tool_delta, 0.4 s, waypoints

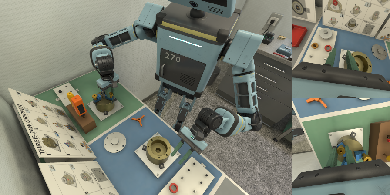R -172 636 607, 1 100 -1, -68 0 -73, 24. L 163 620 243, -57 64 -51, -67 0 74, 32. Base. Camera 771, 4 73 68, 100 -5 0

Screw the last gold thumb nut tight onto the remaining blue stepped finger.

R500500499501500441515 L500500499
